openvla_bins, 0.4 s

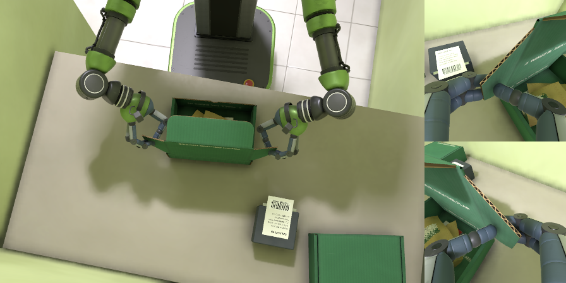R -157 4 1226, 40 81 42, -87 48 -12, 5, tips 0 -6 127, 12 9 130, -12 22 129. L 154 28 1221, -51 74 44, -78 -61 14, 5, tips 0 6 126, 12 -10 130, -12 -21 130. Base. Camera 1383, 0 -18 -98

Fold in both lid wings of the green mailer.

150 114 132 121 147 203 0 128 129 128 128 123 126 128 127 129 108 111 134 120 108 53 0 128 127 128 128 131 127 128 129 129 128 128 128
